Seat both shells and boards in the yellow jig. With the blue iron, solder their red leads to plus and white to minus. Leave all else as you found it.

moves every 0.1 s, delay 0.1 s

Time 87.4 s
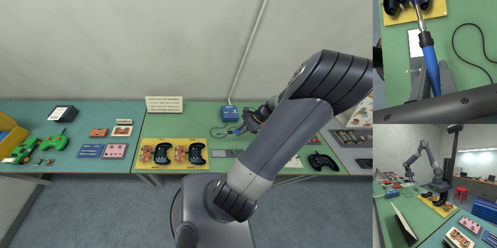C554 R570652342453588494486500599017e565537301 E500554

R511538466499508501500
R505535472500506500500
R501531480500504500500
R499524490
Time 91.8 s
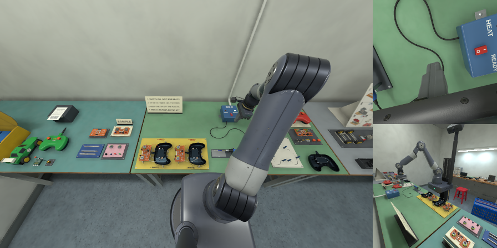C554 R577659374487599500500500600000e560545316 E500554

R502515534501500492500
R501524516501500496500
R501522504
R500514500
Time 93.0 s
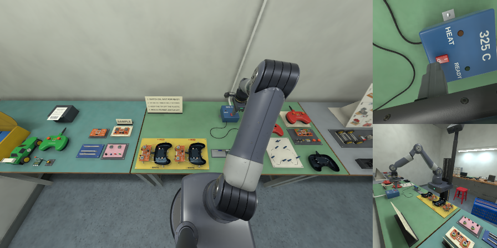C554 R578661388500600500501500600000e557551324 E500554

R517470463500500500540
R515478468500500500540
R510486478499500500540
R505494489499500500536
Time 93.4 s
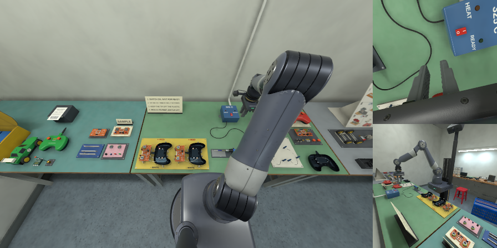C554 R585648375500600501501499600024e558541311 E500554

hold
hold
hold
R500499499
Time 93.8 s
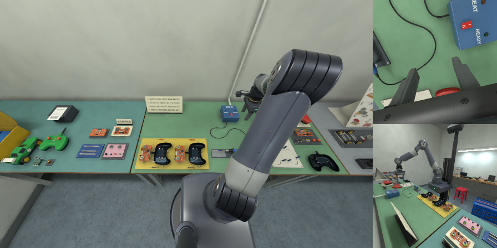C554 R586646372500600500501500600060e558539309 E500554

hold
hold
hold
hold
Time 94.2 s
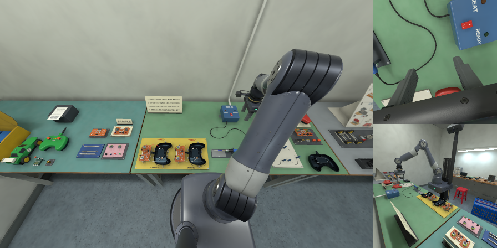C554 R586646372500600500501500600060e558539309 E500554

hold
hold
hold
hold
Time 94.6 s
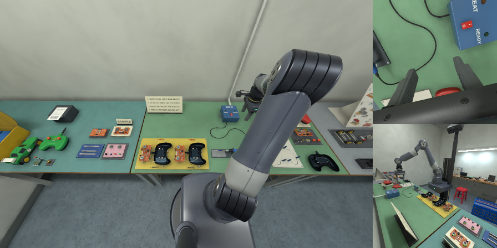C554 R586646372500600500501500600060e558539309 E500554

hold
hold
hold
hold
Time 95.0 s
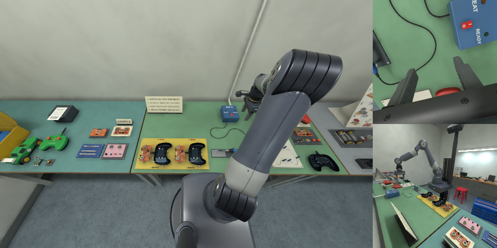C554 R586646372500600500501500600060e558539309 E500554

done
